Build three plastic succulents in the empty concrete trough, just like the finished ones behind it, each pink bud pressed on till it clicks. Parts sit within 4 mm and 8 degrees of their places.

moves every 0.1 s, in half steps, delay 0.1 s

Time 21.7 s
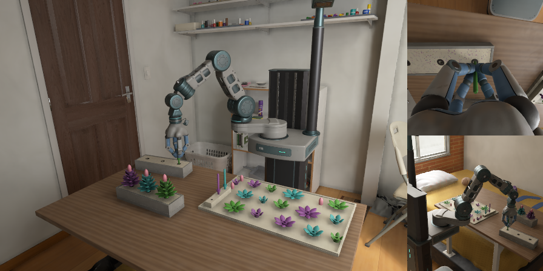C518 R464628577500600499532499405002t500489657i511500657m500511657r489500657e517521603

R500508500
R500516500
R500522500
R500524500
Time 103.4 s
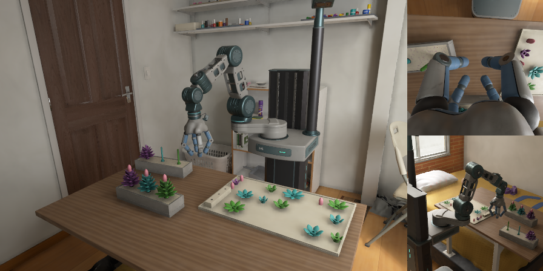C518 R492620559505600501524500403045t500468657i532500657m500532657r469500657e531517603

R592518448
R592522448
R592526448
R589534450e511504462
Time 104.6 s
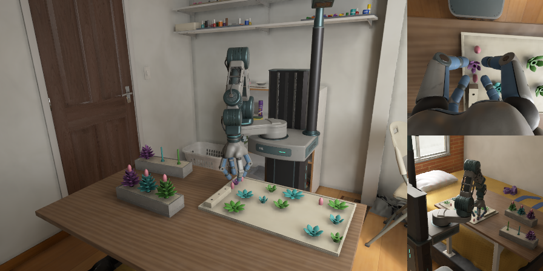C518 R531640538505600501524500403045t500468657i532500657m500532657r469500657e539519581

R500500500
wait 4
R500506500502500499500
R500512500
R500518500
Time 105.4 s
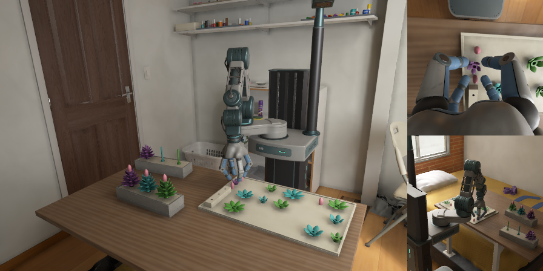C518 R531641538505600502524500403045t500468657i532500657m500532657r469500657e538519580

R500520500
R500516500
R500512500
hold
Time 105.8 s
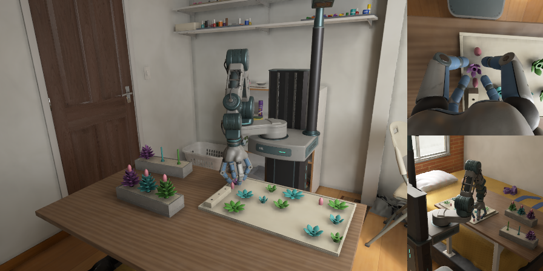C518 R531644538505600502524500403045t500468657i532500657m500532657r469500657e538520577

hold
hold
Rt500504500i496500500m500496500r504500500
hold
Ri496500500m500496500r504500500
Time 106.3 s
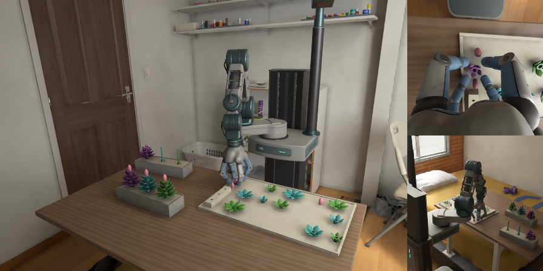C518 R531645538505600502524500403042t500470657i530500657m500531657r470500657e537521577

Rt500504500i496500500m500496500r504500500
Ri496500500m500496500r504500500
Rt500504500i496500500m500496500r504500500
Rt500504500i496500500m500496500r504500500
Rt500499500i496500500m500501500r502500500
Rt500501499i498500499m500497499r502500499
hold
Ri499500499m500497499
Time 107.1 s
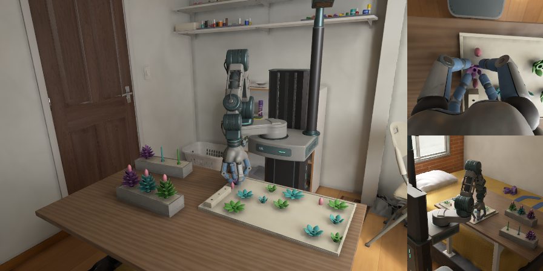C518 R531645538505600502524500403033t500474657i525500658m500526658r475500658e538521577

Rt500501500
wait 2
R500484500
R498466501
R492446507
R477432513500498500500r501500500
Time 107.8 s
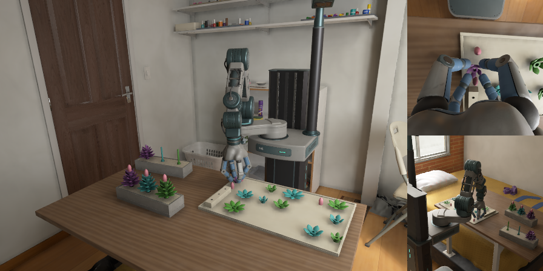C518 R530641538505600501524500403032t500474657i525500657m500526658r476500657e538519580

R455426526500494500500
R436432537499492498500
R420446545499492498500
R410458549500490500500
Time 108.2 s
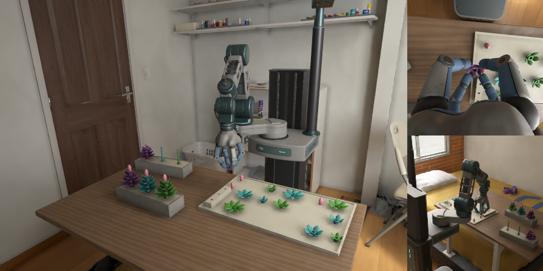C518 R522627543505600501527499404032t500474657i525500657m500526658r476500657e539515594

R408468552500490500500
R408474552500490500500
R406480553500490500500
R405482552501490502500
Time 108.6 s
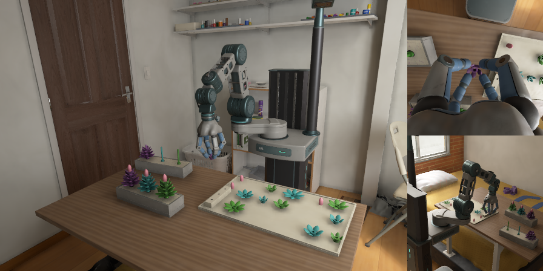C518 R502619554506600501534498406032t500474657i525500657m500526658r476500657e535515602

R405484552501490502500
R406484553501490502500
R406484553500490500500e459516516
R408484552498490501500e454520517
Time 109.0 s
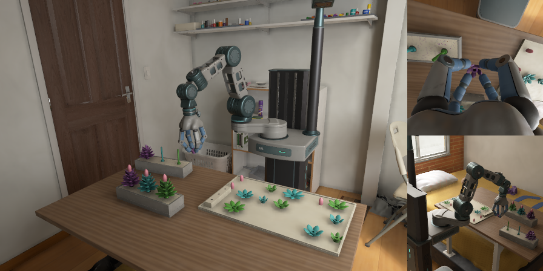C518 R482615565506600501542499409032t500474657i525500657m500526658r476500657e528517605

R406484553498490501500
R406484553501490502500
R407484551501490502500
R408484552499490503500
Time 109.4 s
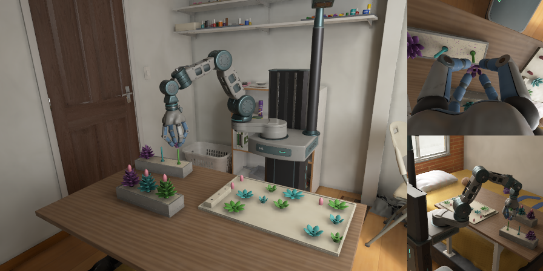C518 R461611577506600501549498413032t500474657i525500657m500526658r476500657e517522607

R406484553498490501500
R405484552500490500500
R405490552500490500500
R409496550499490503500
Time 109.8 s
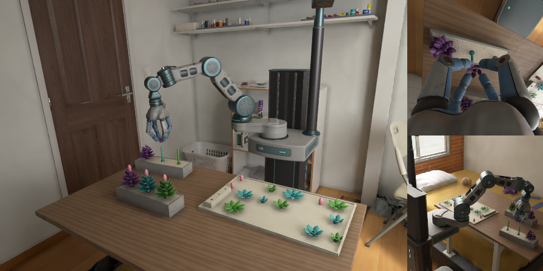C518 R441608588506600501555497417032t500474657i525500657m500526658r476500657e504530609

R419508544499490503500
R435520532499492503500
R460528518
R480526509
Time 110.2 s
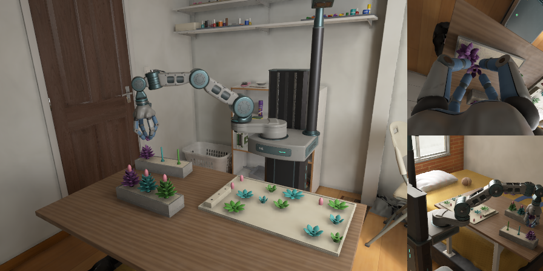C518 R424609598506600500561497421032t500474657i525500657m500526658r476500657e491543609

R494516501
hold
hold
hold
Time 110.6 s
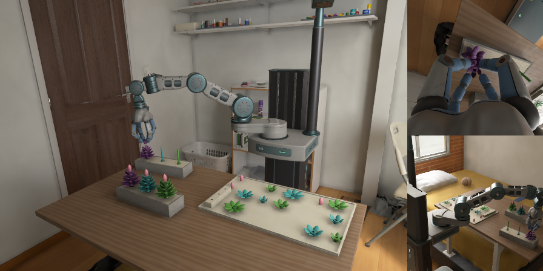C518 R421613599505600500561497421032t500474657i525500657m500526658r476500657e489546609

hold
hold
hold
R500502500500498500500
R500506500
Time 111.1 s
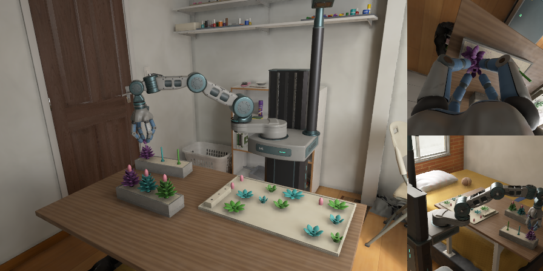C518 R421613599505600500561497421032t500474657i525500657m500526658r476500657e489546609

R500508500r500499500
R501510502t500502499r500499500
R501510502i498499499r500499500
R500512500i498499499
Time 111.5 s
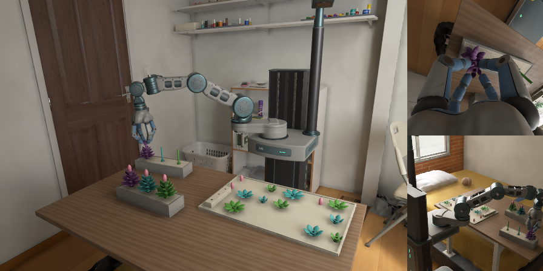C518 R421615599505600501562497422032t500475657i525500657m500526658r476500657e489547610

R500514500t500501500
R502518499501500502500
R502516499
R500510500
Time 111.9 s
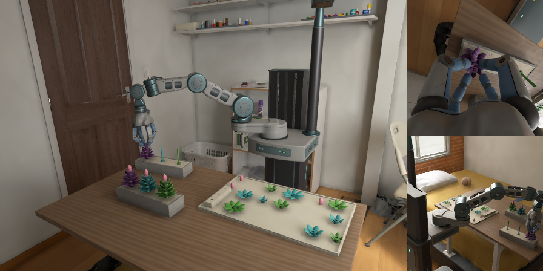C518 R421618599504600501562498422032t500474657i525500657m500526658r476500657e489547610

R500506500
R500504500i499500500m500499500
Rt500501500
Rt500499500i501500500m500501500r499500500
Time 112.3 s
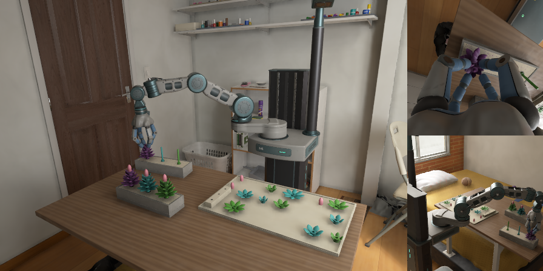C518 R421620599504600501562498422033t500475657i525500657m500526658r476500657e489547610

Rt500496500i503500500m500503500r496500500
Rt500495500i505500500m500505500r495500500
Rr494500500
Rr496500500
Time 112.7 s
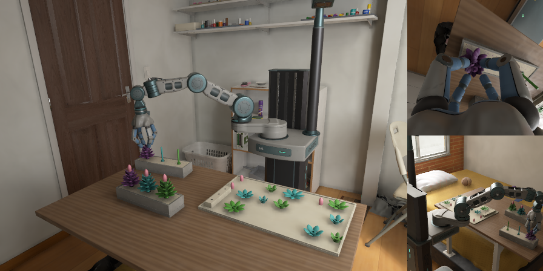C518 R421620599504600501562498422040t500471658i528500657m500529658r472500657e489547610

Ri502500500
hold
hold
R500486500
R503470498t500506500i495500500m500494500r505500500
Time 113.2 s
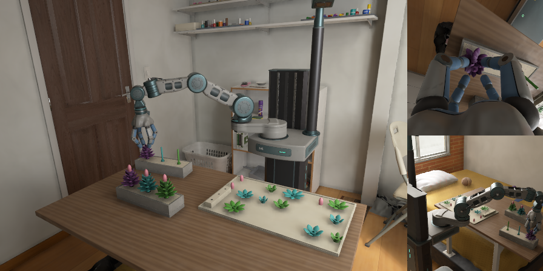C518 R421619599504600501562498422043t500469658i531500657m500531658r469500657e489547610

R520456486498502501500
R540454473500506500500t500506500i495500500m500494500r505500500e531460503
R563466457500510500500t500504500i495500500m500495500r505500500e550446499
R580486446500512500500t500502499i498500499m500496498r503500499
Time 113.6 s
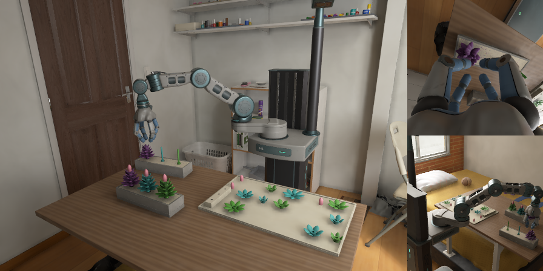C518 R427611595504600501560498420031t500476658i526500657m500526658r474500657e493541610

R589500438500514500500t500502499i498500499r503500499
R590508440502514499500t500501500i498500500m500499500r502500500
R589512442500514500500
R590514440500514500500i499500501
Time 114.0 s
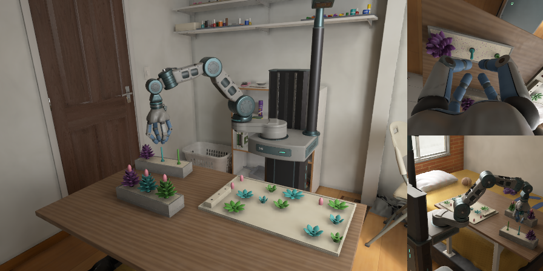C518 R446611582503600501551499414026t500478657i523500657m500523657r477500657e507529607

R590512440500514500500
R590512440500514500500
R590514440500514500500
R588514441500514500500
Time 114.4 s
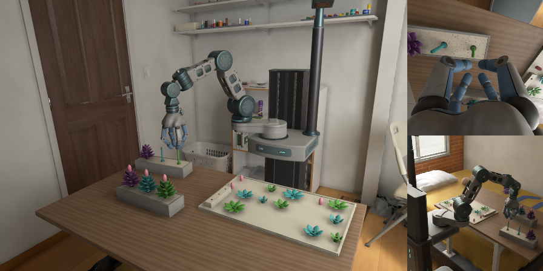C518 R465614569502600501541500409026t500478658i523500658m500523658r478500657e519522605

R587514439499514498500
R588512441499514498500
R590512440500512500500e531492485
R589514438500512500500
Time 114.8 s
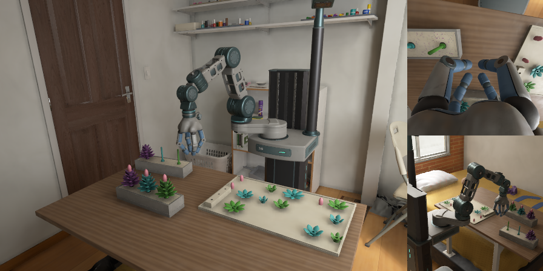C518 R484617556501600500532500405026t500478658i523500658m500523658r478500657e528518601

R588516441500514500500
R587518439500514500500
R586522440500514500500
R585526443500514500500
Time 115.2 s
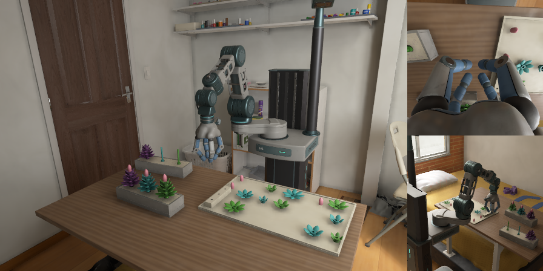C518 R504621543501600501522500402026t500478658i523500658m500523658r478500657e534517596

R583534444500514500500
R576544448498512501500
R560552459498508501500
R543554474499506498500
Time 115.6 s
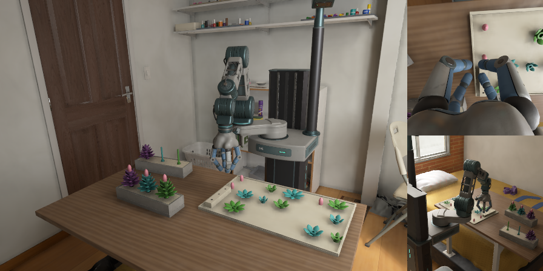C518 R521629532500600500513500401026t500478658i523500658m500523658r478500657e538517586

R523546484499504498500
R509534492
R503518498
hold
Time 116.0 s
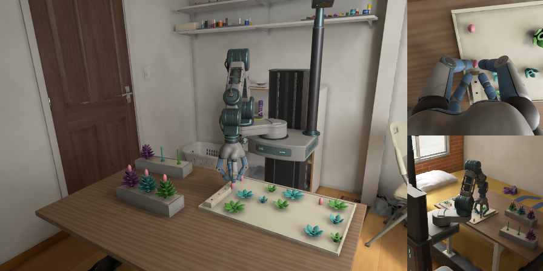C518 R526638529500600500510500401026t500478658i523500658m500523658r478500657e538520576

hold
hold
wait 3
R498508501
R498516501
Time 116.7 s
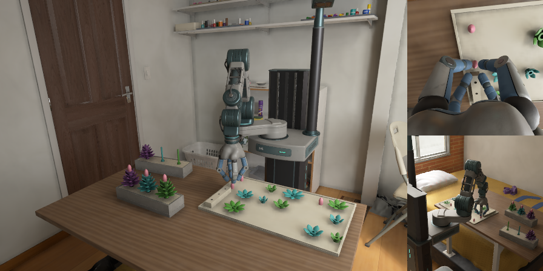C518 R525638529500600500510500401026t500478658i523500658m500523658r478500657e538520576

R498524501
R500526500
R500522500
R500514500
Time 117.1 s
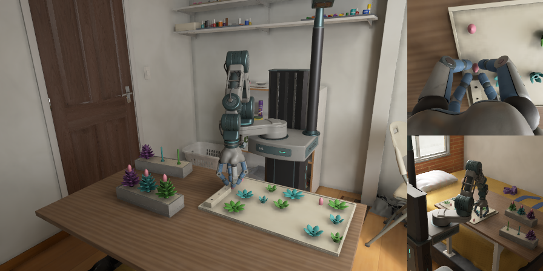C518 R525644529500600500510500401026t500478658i523500658m500523658r478500657e537522573

R500506500
hold
hold
Rt500505500i495500500m500495500r505500500
R500500500
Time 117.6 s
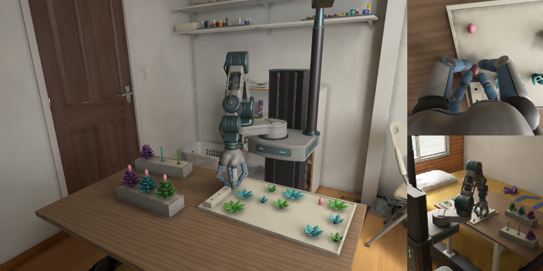C518 R525645529500600500510500401026t500478658i522500658m500523658r478500657e537523572

Rt500505500i494500500m500494500r505500500
Rt500505500i494500500m500494500r505500500
Rt500505500i494500500m500494500r505500500
Rt500505500i494500500m500494500r505500500
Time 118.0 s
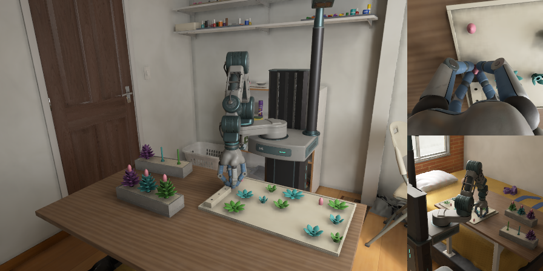C518 R525645529500600500510500401013t500484658i516500658m500516658r484500658e537523572

Rt500502499i497500498m500496498r502500499
Rt500504497i493500495m500492495r506500496
hold
Ri493500496m500493496
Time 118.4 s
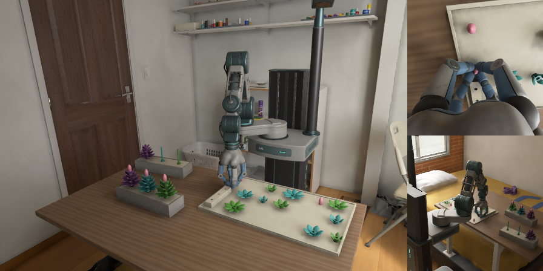C518 R525645529500600500510500401011t500485658i515500658m500515658r485500657e537523572

Ri494500497
hold
hold
R500484500
R498466501
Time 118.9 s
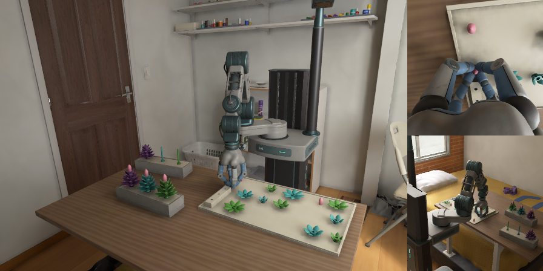C518 R525645529500600500510500401011t500485657i515500657m500515658r485500657e537523572

R491446508
R477434516
R455432530500498500500
R437440543500496500500
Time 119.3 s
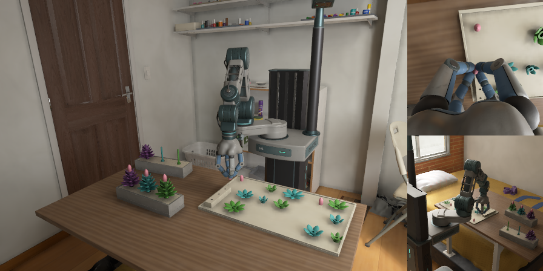C518 R522632531500600500511500401011t500485657i515500657m500515658r485500657e538519580

R421452552500496500500
R417464556502494499500e479500551
R413472558503494501500
R412478559501494502500
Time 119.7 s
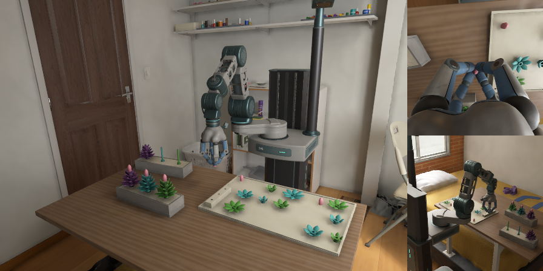C518 R505623542500600500514500401011t500485657i515500657m500515658r485500657e535517593

R412482559500494500500
R412484559500496500500
R412484559500496500500
R412484559501494502500
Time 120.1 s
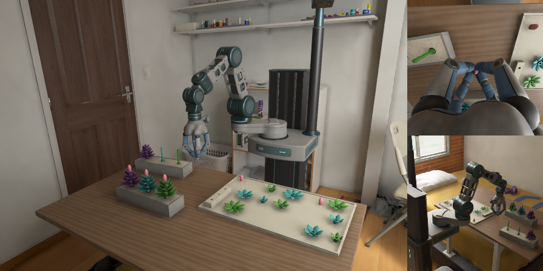C518 R485618555501600500518500402011t500485657i515500657m500515658r485500657e530518600

R412486559501494502500
R412484559500494500500
R412484559500494500500
R412484559501496502500
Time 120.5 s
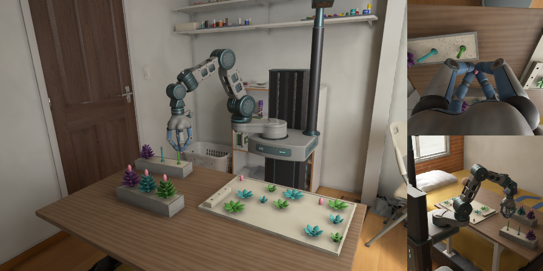C518 R466615568501600500523500403011t500485657i515500657m500515658r485500657e522520603

R413484558501496502500
R412484559501494502500
R412484559499494503500
R412484559498496501500
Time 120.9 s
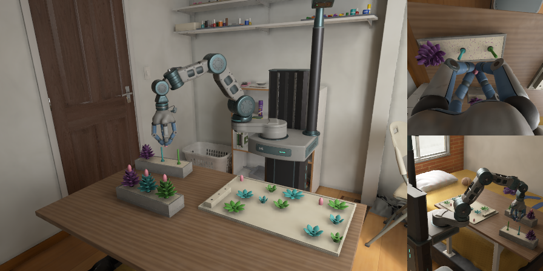C518 R447611581501600500527500404011t500485657i515500657m500515658r485500657e512525606

R412486559500496500500
R414490556501494502500
R425498550501494502500
R439508542
